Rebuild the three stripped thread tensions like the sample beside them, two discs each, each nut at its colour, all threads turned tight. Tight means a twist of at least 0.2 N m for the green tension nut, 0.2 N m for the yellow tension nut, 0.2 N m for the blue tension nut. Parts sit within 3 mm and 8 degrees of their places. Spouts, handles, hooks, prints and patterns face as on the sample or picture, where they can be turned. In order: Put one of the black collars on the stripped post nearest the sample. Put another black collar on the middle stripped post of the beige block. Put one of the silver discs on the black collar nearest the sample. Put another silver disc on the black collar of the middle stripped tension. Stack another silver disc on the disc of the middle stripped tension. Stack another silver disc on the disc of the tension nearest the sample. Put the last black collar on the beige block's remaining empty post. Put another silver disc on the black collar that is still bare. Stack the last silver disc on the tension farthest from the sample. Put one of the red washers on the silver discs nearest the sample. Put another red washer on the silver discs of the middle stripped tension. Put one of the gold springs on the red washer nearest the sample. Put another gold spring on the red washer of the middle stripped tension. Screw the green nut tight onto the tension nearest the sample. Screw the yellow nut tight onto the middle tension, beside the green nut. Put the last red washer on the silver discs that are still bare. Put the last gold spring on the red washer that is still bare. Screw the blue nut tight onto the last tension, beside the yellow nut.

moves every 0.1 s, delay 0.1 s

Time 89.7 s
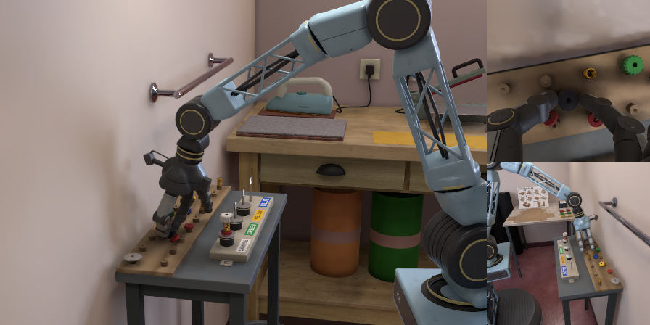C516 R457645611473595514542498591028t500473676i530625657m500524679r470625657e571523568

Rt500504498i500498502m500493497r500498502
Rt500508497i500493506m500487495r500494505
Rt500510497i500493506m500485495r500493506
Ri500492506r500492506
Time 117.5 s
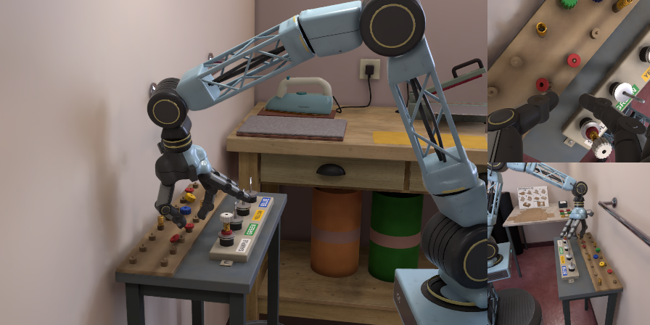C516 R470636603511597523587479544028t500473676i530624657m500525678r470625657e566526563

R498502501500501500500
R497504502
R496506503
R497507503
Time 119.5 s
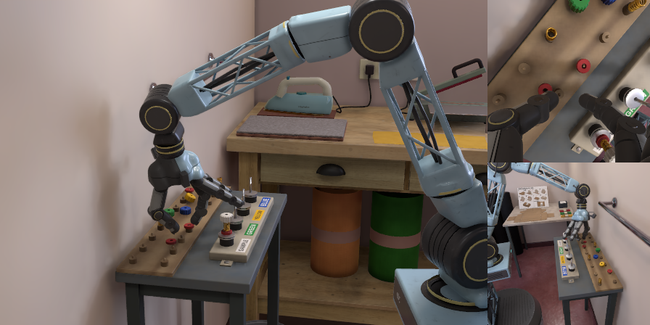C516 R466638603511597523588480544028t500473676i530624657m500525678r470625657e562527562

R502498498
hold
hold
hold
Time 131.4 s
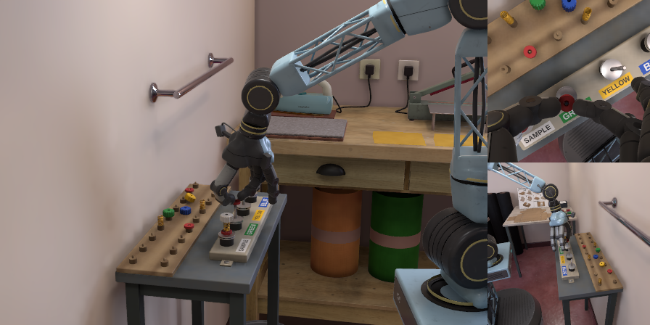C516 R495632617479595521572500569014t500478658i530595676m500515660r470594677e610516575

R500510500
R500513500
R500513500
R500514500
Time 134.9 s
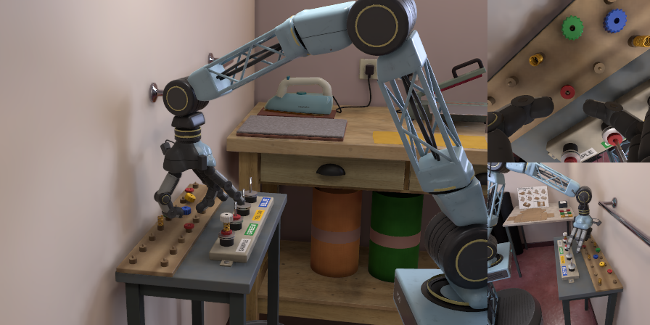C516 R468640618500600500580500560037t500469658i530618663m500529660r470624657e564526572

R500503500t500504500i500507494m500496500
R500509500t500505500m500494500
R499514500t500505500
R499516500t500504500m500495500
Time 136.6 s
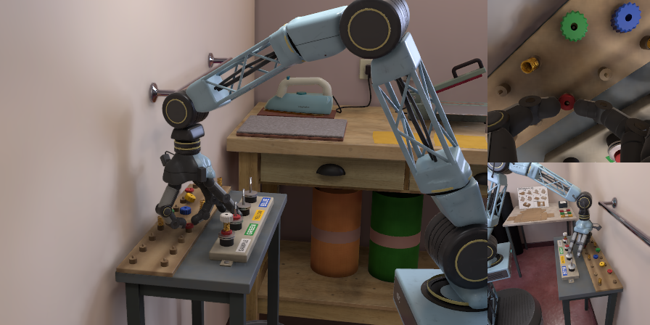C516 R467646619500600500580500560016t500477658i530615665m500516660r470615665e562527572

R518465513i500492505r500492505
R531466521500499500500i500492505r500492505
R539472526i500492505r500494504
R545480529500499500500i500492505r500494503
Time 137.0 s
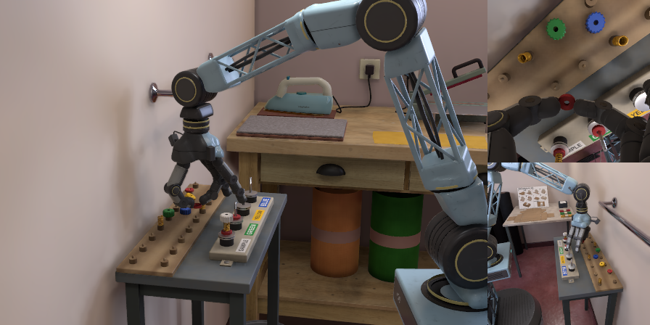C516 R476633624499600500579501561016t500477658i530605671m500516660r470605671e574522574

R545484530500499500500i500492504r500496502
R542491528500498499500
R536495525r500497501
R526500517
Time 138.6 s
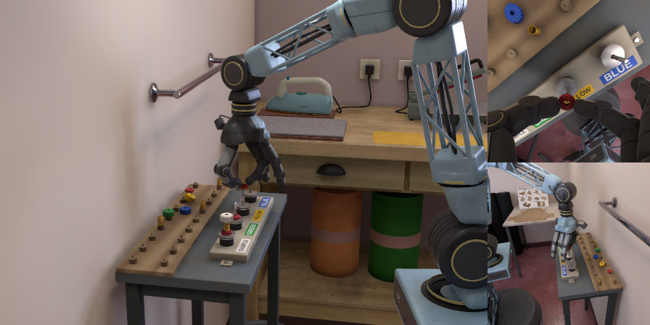C516 R500631640500600500578500563016t500477658i530594677m500516660r470594677e587519577

R500503500
R500503500
hold
hold
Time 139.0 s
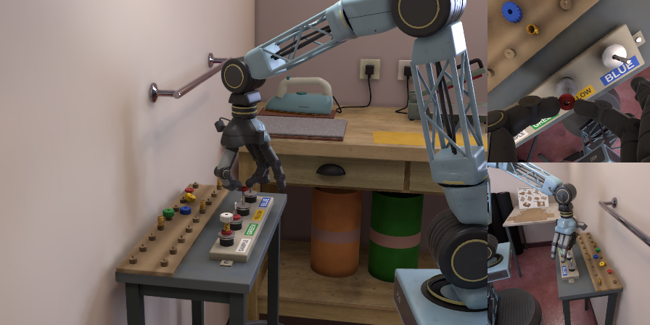C516 R500632640500600500578500563016t500477658i530594677m500516660r470594677e586519578

R500500500
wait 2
R500505500
R500510500
R500513500
R500513500
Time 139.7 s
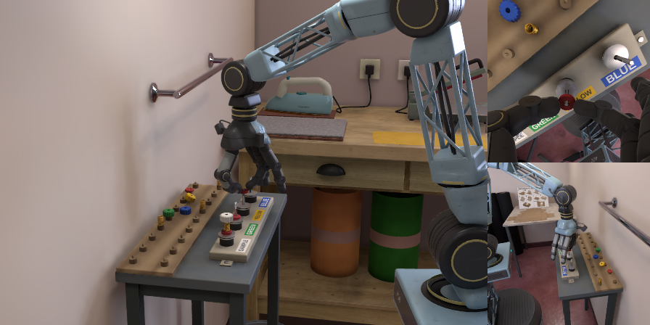C516 R499635640500600500578500563016t500477658i530594677m500516660r470594677e585520578

R500513500
R500512500
R500509500
R500506500
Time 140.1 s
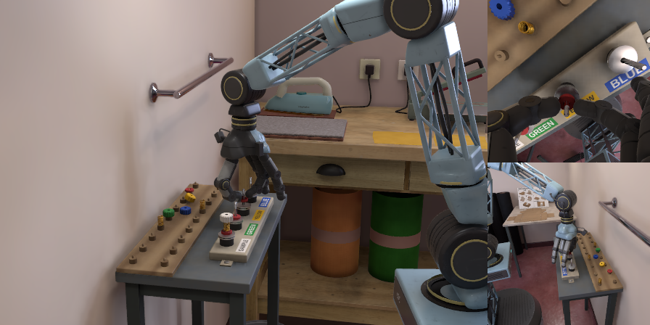C516 R499640640500600500578500563016t500477658i530594677m500516660r470594677e582520578

R500503500
hold
hold
hold
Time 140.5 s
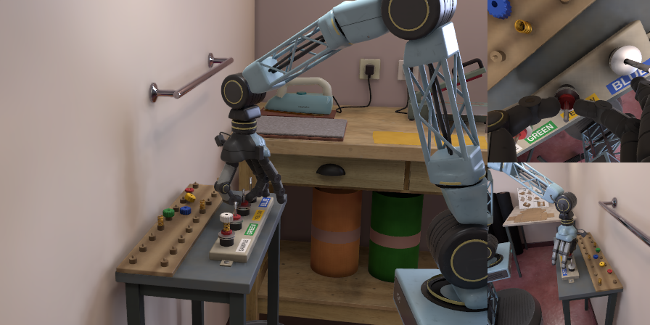C516 R499641640500600500578500563016t500477658i530594677m500516660r470594677e582520578

R500500500500499500500t500504498m500494497
Rt500501499m500498499
R500500500500498500500t500499500m500501500
R500500500500498500500
R500499500500498500500t500499500m500502500
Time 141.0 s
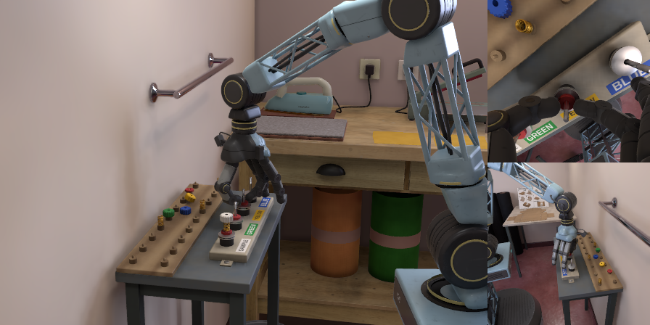C516 R499641640500600500577500564017t500477658i530594677m500516660r470594677e582520578

Rt500497500i500513493m500505500r500513493
R500497500i500517491m500505500r500517491
R500497500t500499500i500517490m500504500r500520487
R500497500500501500500i500516489r500516489
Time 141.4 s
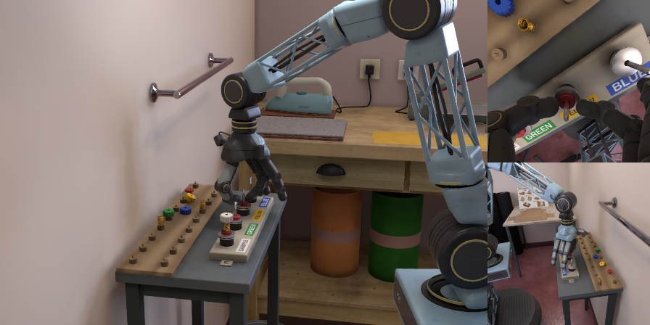C516 R499640640500600500576500565024t500474658i530608670m500521660r470608670e583520578

R500498500500502500500i500513490r500513490
R500499500500503500500t500501500i500510492
R500500500r500504496
hold
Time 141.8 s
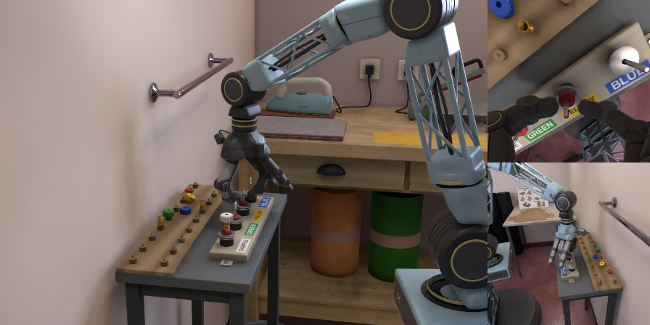C516 R500640640500600500578500563024t500475658i530623659m500522660r470623659e583520578

Ri500501499
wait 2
Rt500498502m500503502
Rt500484514m500517513
Rt500462521m500541520
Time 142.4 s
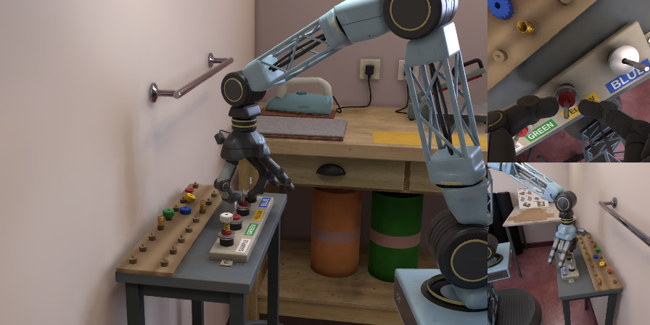C516 R499640640500600500578500563027t500474660i530624657m500524662r470624657e583520578

Rt500446516m500554515
Rt500449504m500547504
Rt500470498m500528497
Rt500483496
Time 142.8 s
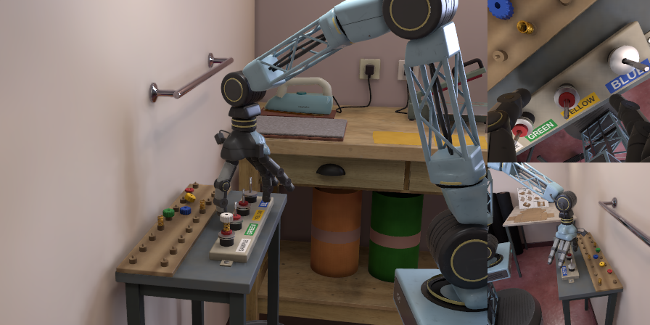C516 R499640640500600500578500563142t500418679i530624657m500583680r470624657e583520578

hold
hold
R500496500t500502500m500497500
R500491500t500507500m500493500
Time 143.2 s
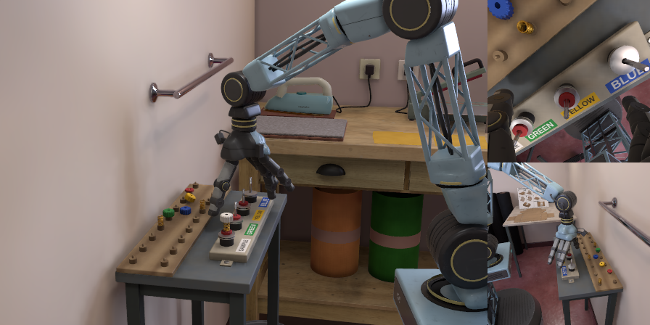C516 R499640640500600500578500563152t500408676i530624657m500590678r470624657e583520578

R500481500t500509500m500490500
R499475500t500510499m500490500
R496471498500499501500t500509499m500490500
R491473496501498502500t500508499m500490499
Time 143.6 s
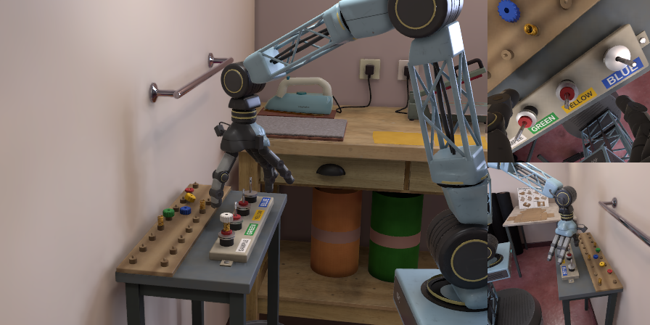C516 R499632640499600500578500563135t500419676i530624657m500577678r470624657e587519577

R484481493503497503500t500507500m500490500
R477489490504496505500t500506500m500490500
R474496489505495505500t500507500m500489500
R475498489505495505500t500508500m500489500
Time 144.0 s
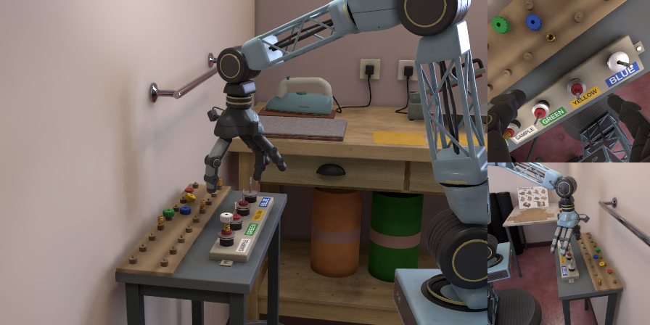C516 R492625637494600504575502567114t500427676i530624657m500564678r470624657e588519576

R474500489505495505500t500508500m500489500
R474501489505495506500t500508500m500489500
R475502489505495506500t500509500m500489500
R475503489505495506500t500509500m500489500
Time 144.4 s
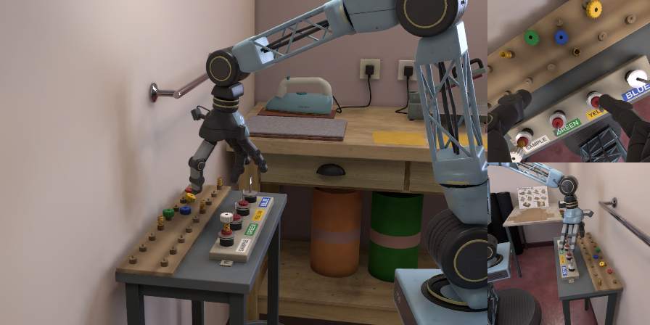C516 R481625633487599511570502572091t500436676i530624657m500550678r470624657e587519575

R475504489505495505500t500509500m500488500
R475505489505495505500t500509500m500488500
R475505489505496505500t500509500m500488500
R475505489506496505500t500509500m500489500
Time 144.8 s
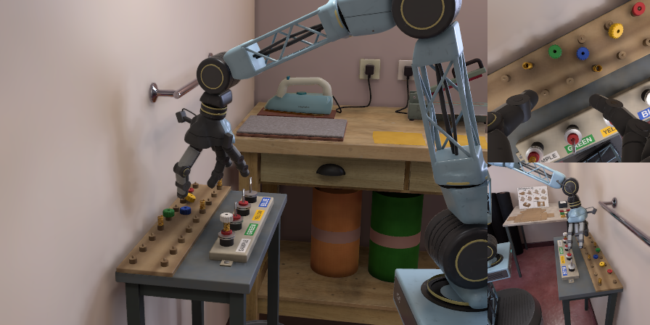C516 R471626629479597516564501577067t500446676i530624657m500536678r470624657e583520573

R475506490506495505500t500510500m500495500
R474508489506495505500t500511500m500497500
R475509489506495505500t500512500
R475511489506496505500t500512499
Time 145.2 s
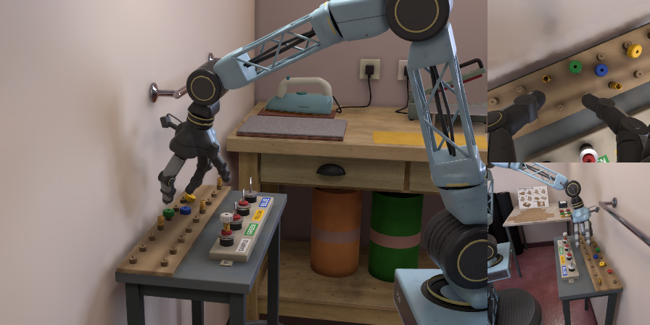C516 R460629625472593522559498581048t500458676i530624657m500529678r470624657e579521571

R478512490505496505500t500502499m500497499
R482514492504497504500t500503499i500497502m500493498r500497503
R490512496t500503500i500500499m500500501r500501500
R496509498501499501500t500505500i500501499m500502501
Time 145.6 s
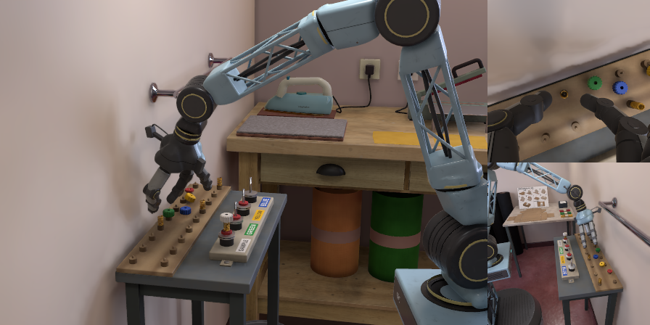C516 R452634621466590527555496583037t500464676i530622659m500524677r470623658e574523569

R499505500t500505500
Rt500501500m500499499r500499500
Rt500502500m500501500r500499500
hold
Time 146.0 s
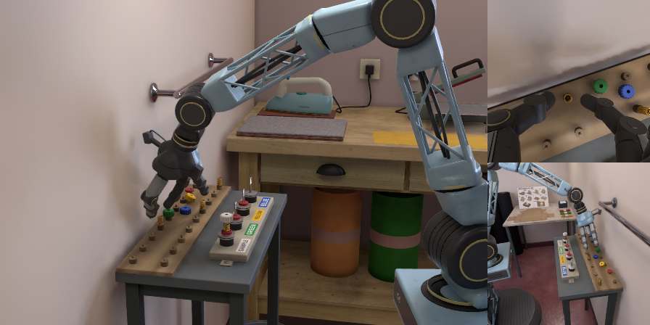C516 R451636621466590527555496584035t500469676i530625657m500526678r470624658e573523569

Rr500501499
R500503500t500502500m500496500
R500509500t500504500m500495500r500501500
R500514500t500504500m500495500
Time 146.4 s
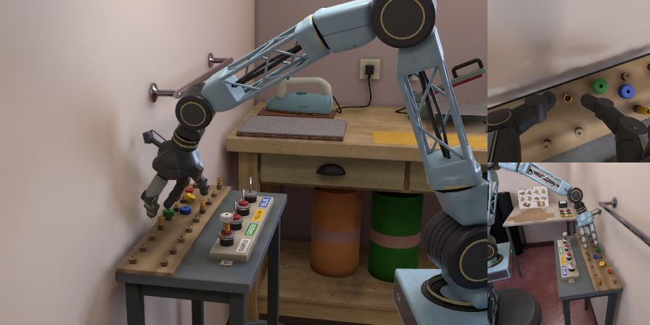C516 R451637621466590527555496584032t500470676i530624657m500526678r470625656e572523569

R500516501t500504500m500495500
R500513501t500504500m500495500
R500508500t500504500m500495500
R500503499t500504500m500495500
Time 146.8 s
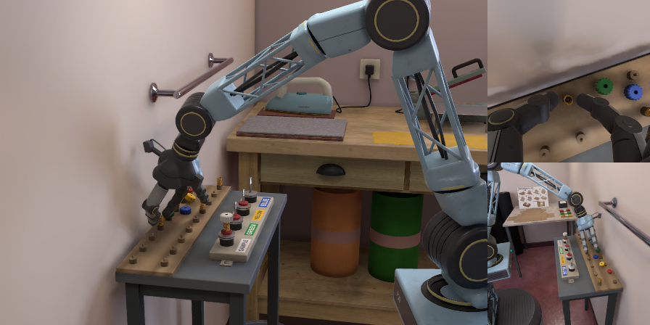C516 R451642621466590527555496584021t500475676i530624657m500519678r470625657e570524568

Rt500504500m500495500
Rt500504500m500495500
Rt500504500m500495500
R500500500t500504500m500498500
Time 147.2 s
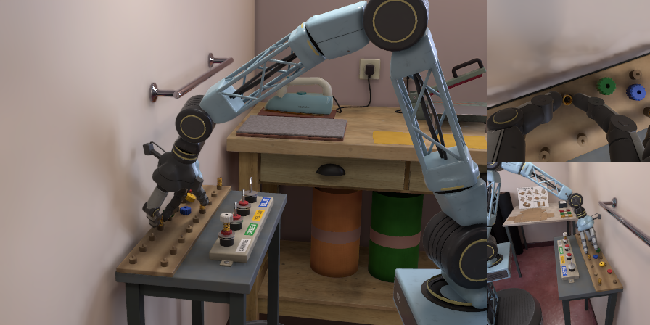C516 R451643621466590527555496584012t500479676i530624657m500514678r470625657e570524568

Rt500501499i500499501m500496498r500499501
Rt500503498i500495505m500491496r500496503
Rt500504498i500493506m500490496r500492507
Rt500505498i500493506r500493506
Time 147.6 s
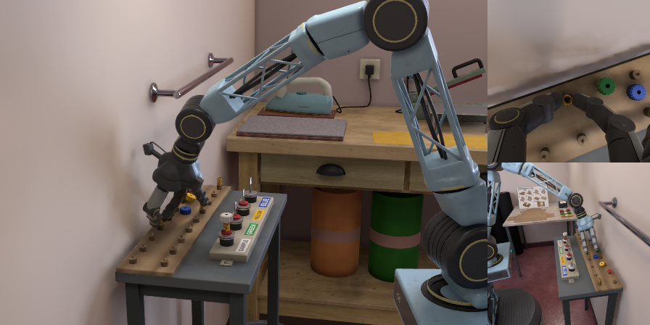C516 R451643621466590527555496584010t500480675i530622659m500513678r470622659e570524568

R500500500i500492506r500492506
Ri500492506r500492506
R500499500i500492506r500492506
R500494500i500492505r500492505
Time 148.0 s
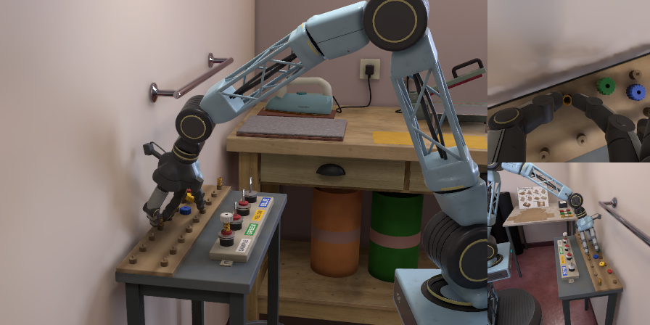C516 R451643621466590527555496584009t500480675i530612667m500513678r470612667e570524568

R502486500500499500500i500493504r500495503
R509476500500495499500
R519469499499489498500i500494503r500496502
R529470499498482497500i500494503r500495503
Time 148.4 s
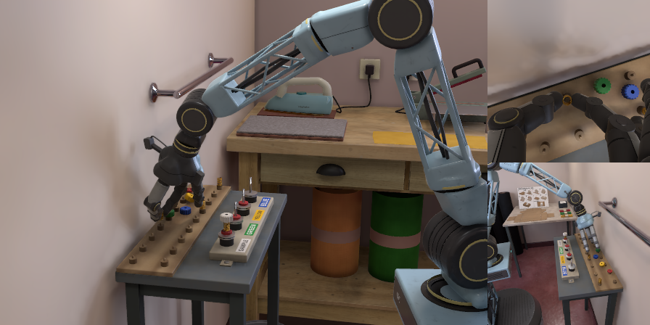C516 R453636621465590526551495586009t500480675i530604672m500513678r470606671e577521570

R536476499497477497500i500494503r500495503
R539482499497474497500i500495502r500496502
R540486498497474498500
R539489498497474499500i500497501
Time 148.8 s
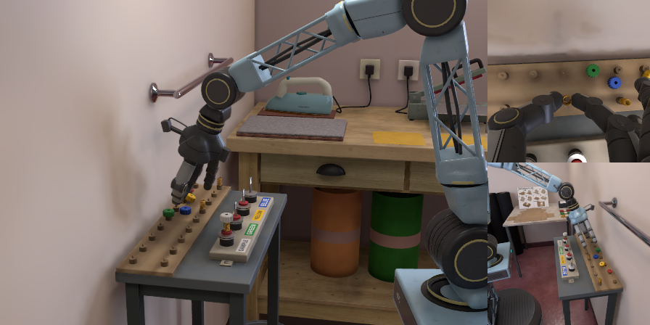C516 R467627620462592512521496598009t500480675i530597675m500512678r470600674e595518575

R539492498497474500500r500498501
R540493499497474502500
R540495498497475503500
R536497498498477503500
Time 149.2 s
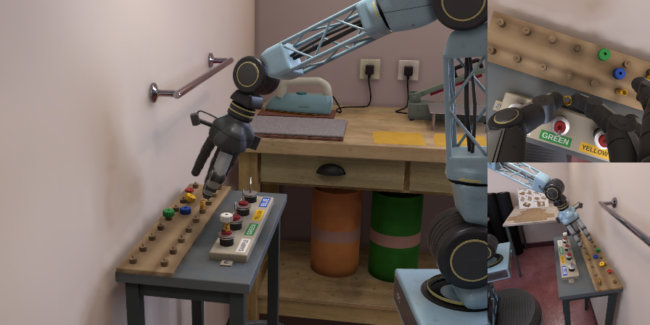C516 R483623619459591495485499599009t500480675i530595676m500512678r470598675e609516575

R530500499498480503500
R521503499498486502500
R513504500499491501500
R506503500
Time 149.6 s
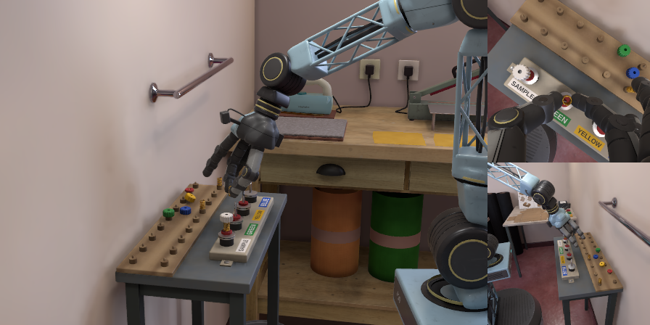C516 R494623618458589483461500592009t500480675i530595676m500512678r470598675e614516575

hold
hold
hold
R500503500
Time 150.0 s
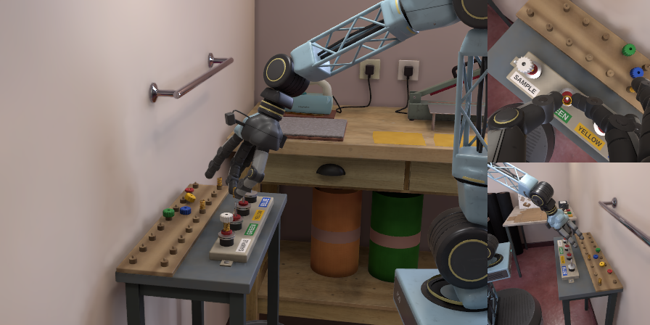C516 R495624618459589482459500591009t500480675i530595676m500512678r470598675e614516575

R499505500
R499506500
R499505500
R500504500
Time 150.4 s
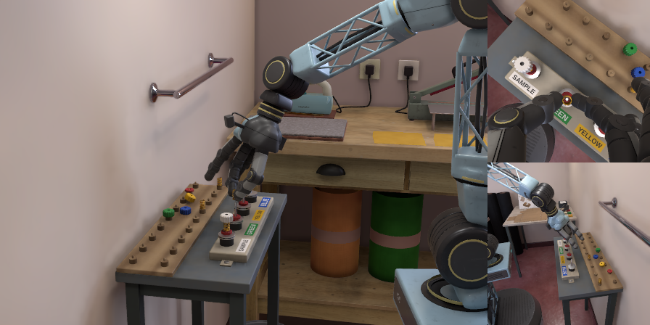C516 R495626618459589482459500591009t500480675i530595676m500512678r470598675e613516576

R500503500
R500503500
R500503500
hold
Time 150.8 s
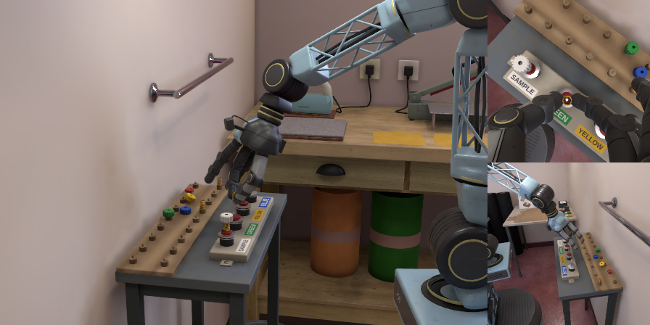C516 R495627618459589482459500591009t500480675i530595676m500512678r470598675e612516576

hold
hold
R500506500
R501512500
R500516500
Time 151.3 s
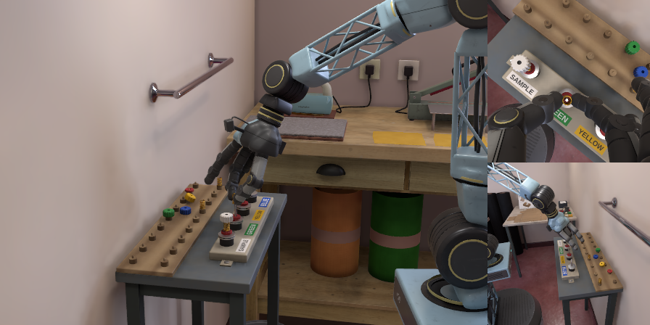C516 R495629618459589482459500591009t500480675i530595676m500512678r470598675e611516576

R500514500
R500511500
R500508500
R500504500
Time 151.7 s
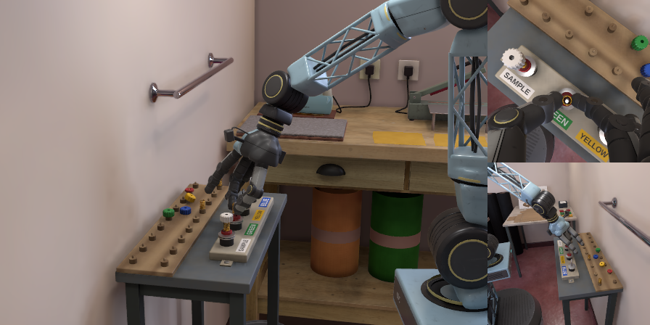C516 R495634618459589482459500591009t500480675i530595676m500512678r470598675e608516576

hold
hold
R501500500500499500500t500504499m500494498r500499500
R500500500500498500500t500501499m500498499
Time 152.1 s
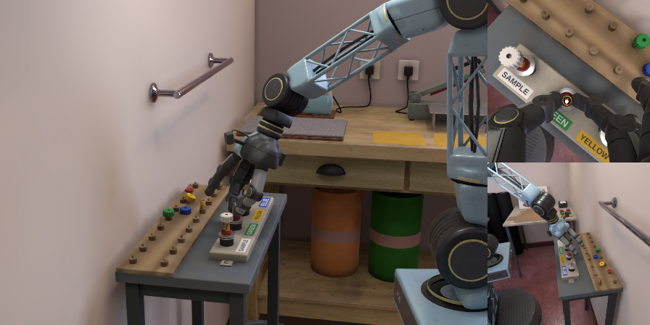C516 R495635618459589482459500591009t500480675i530595676m500513678r470597676e608516576

Rt500499500m500501500r500501500
R500500500500498500500r500501500
R500499500t500499500
R500498500500498500500t500499500m500501500
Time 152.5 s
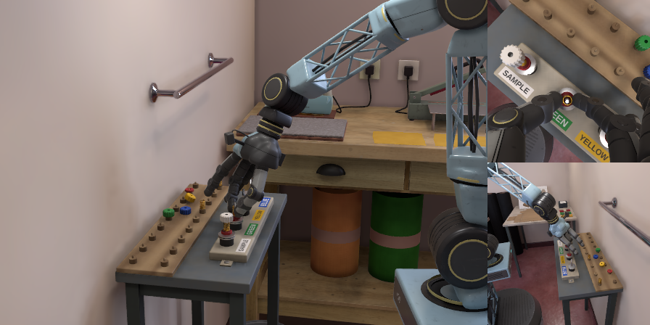C516 R495635618459589481457500590012t500479675i530595676m500514678r470598675e607516576

R500493500t500496500m500503500
R500487501t500493500i500510495m500509499r500509495
R495480507500501500500t500490501i500519489m500512500r500515491
R489477516501502500500i500520488m500510500r500519487
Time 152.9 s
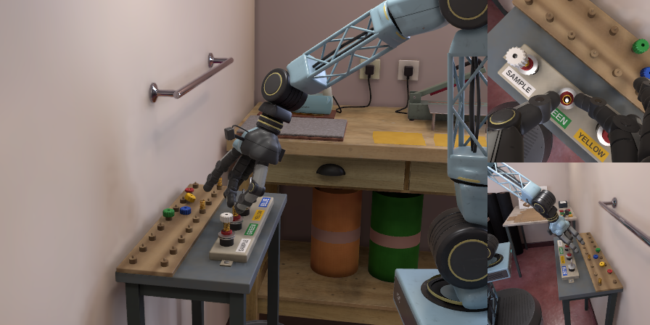C516 R494630619459589481456500590026t500473676i530604671m500522678r470606671e609516576

R482482527501503500500t500496500i500518488r500516488
R478490534501503500500t500499500r500512491
R475497539501504500500t500501500i500507494r500507494
R474502540502504501500
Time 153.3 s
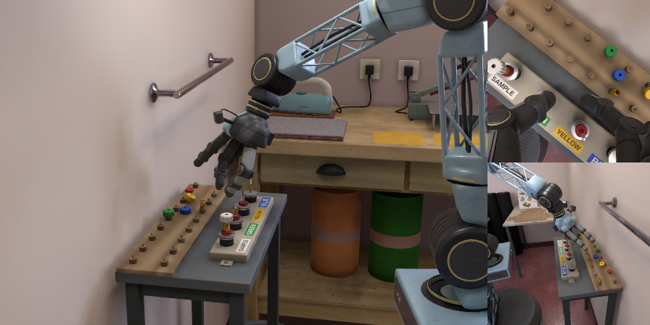C516 R486625632459590484460499592035t500469676i530622659m500527678r470623659e598517578

R474506539502504501500i500503498r500502498
R476512537502504501500
R480519531502504501500
R487523522502503501500
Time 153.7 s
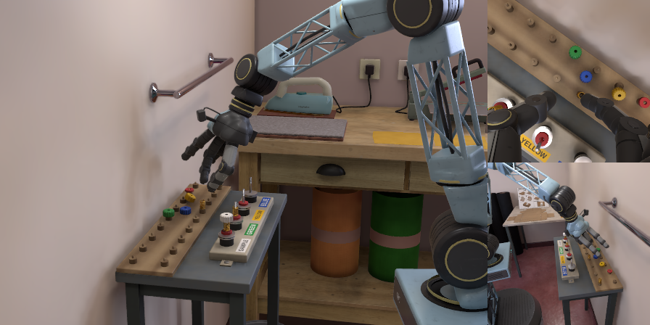C516 R476629647458590488465496594034t500470676i530625657m500527678r470624657e583521583

R493521511
R497514504
R500507500
hold
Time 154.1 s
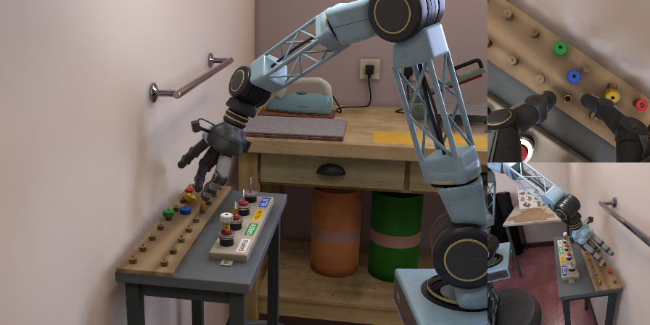C516 R474636650457590489466495594034t500470676i530625657m500527678r470624657e577522584

hold
hold
R500506500t500504500m500497500
R500512500t500505500m500495500
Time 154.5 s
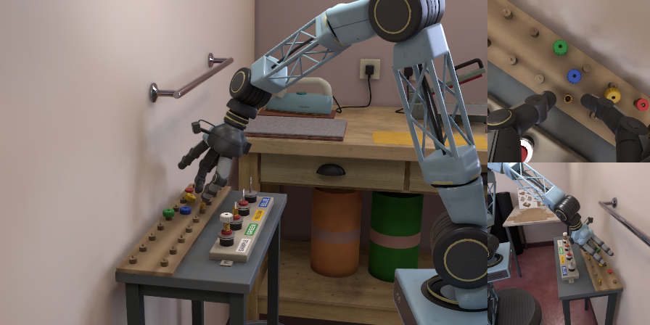C516 R475636650457590489466495594033t500471676i530625657m500527678r470624657e577522584

R500516500t500505500m500495500
R500515500t500505500m500495500
R500511500t500505500m500495500
R500506500t500505500m500495500
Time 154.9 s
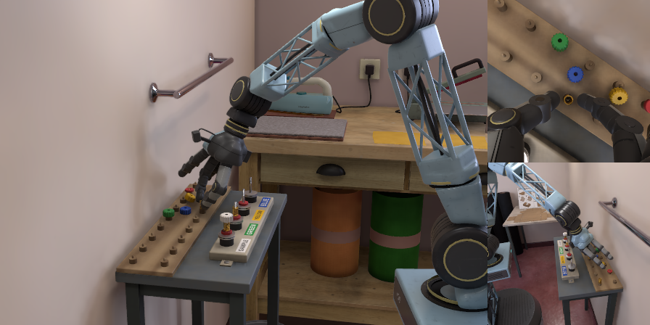C516 R474642650457590489466495594021t500477676i530625657m500521678r470624657e575523586

Rt500505500m500495500
Rt500505500m500495500
Rt500505500m500495500
Rt500501500m500499500
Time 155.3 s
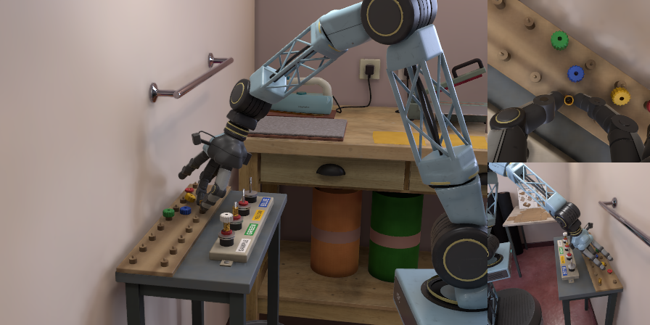C516 R475643650457590489466495594011t500482676i530625657m500516679r470624657e574523586

Rt500502499i500498502m500495498r500499501
Rt500505498i500493506m500490496r500493506
Ri500493506m500491496
Rt500506498i500492506m500491497r500492506
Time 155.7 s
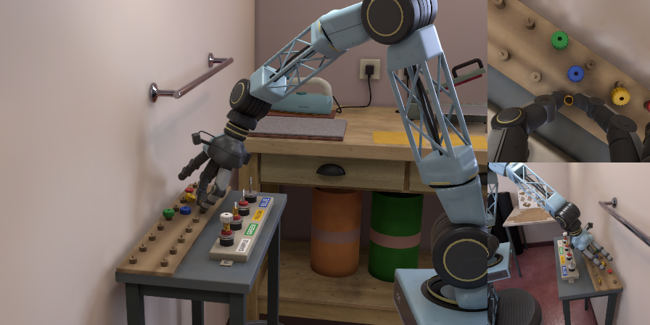C516 R475643650457590489466495594009t500482676i530619662m500515678r470619661e574523586

Ri500492506r500492506
R500497500i500492506r500492506
R500492500i500492505r500492505
R503482499i500492505r500492505
